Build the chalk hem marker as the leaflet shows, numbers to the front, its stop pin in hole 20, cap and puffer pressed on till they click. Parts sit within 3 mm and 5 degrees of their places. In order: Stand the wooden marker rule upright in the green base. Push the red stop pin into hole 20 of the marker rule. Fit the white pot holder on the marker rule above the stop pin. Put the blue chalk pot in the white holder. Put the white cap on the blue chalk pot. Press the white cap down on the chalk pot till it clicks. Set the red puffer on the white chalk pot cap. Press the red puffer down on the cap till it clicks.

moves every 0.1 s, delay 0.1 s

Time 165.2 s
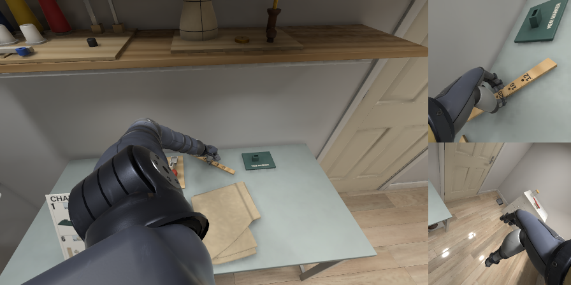C545 R643531215500600500584500555096t515488623i521606624m504606625r487607622l472604602e603533141 L496693411499600500449500414018t515470624i523437625m506437625r491460561l479461555e446586349 E557545

L527463492506503512500i498518494r499500497l500499498
L538463489510504516500e508490507
L545464488514504518500
L545466487518505518500t503468486r500499499l500499499
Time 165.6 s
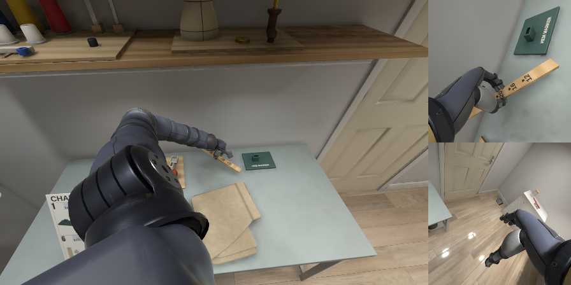C545 R643531215500600500584500555096t515488623i521606624m504606625r487607622l472604602e604533141 L508678408480597512445499417018t515470624i524437625m507437625r490460558l479460552e449582352 E557545

L542468487520506516500
L538469490522507513500
L535470493523508511500t505468486r500499499l500499499
L532473497522511509500
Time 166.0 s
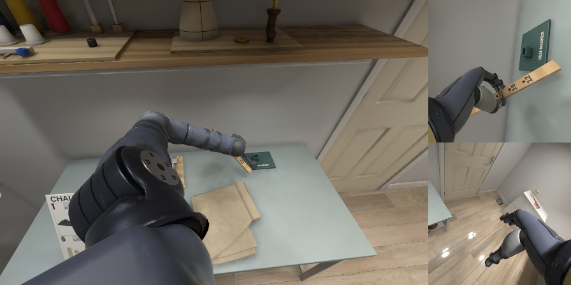C545 R643532215500600500584500555096t515488623i521606624m504606625r487607622l472604602e603533141 L523665404464585539438509422018t514470624i524438625m507437625r490459557l478459552e456586352 E557545

L529477501520513509500
L526480506519516509500m498517492r500498499
L524483511518518509500e509499502
L522486515517519509500e508497503
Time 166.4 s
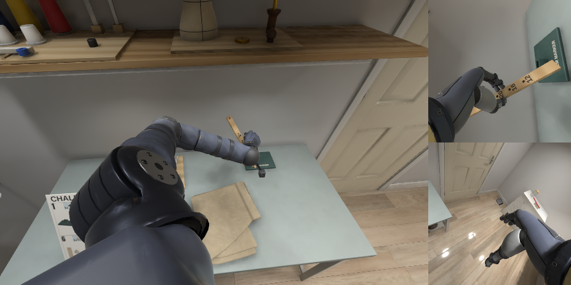C545 R643532215500600500584500555096t515488623i521606624m504606625r487607622l472604602e603533141 L536653406464563569422520440018t514470624i524437625m507437625r490458556l478458551e463590352 E557545

L522490518516519510500e508498502
L521495521514519511500
L520499522514518511500
L517504519512515509500
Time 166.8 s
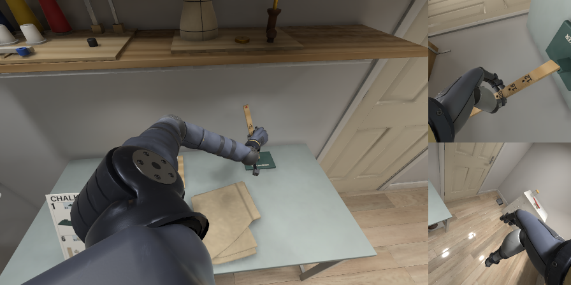C545 R643531215500600500584500555096t515488623i521606624m504606625r487607622l472604602e603533141 L547648415478539589406518470018t514470624i524437626m506437625r490456556l478458551e467589353 E557545

L513509514509511506500
L507512509505507504500
L502514504502503502500
L500511501
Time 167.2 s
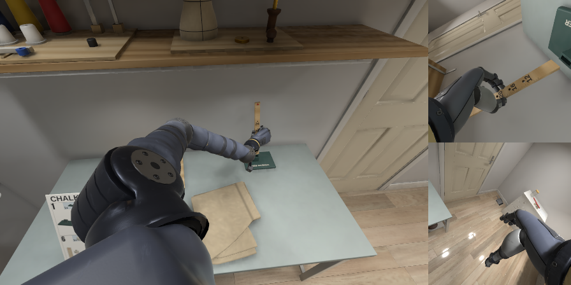C545 R643531215500600500584500555096t515488623i521606624m504606625r487607622l472604602e603533141 L553650421491525596401510488018t514470624i524437626m506437625r490456556l478458551e472592352 E557545

L500506500
hold
L500500499
hold
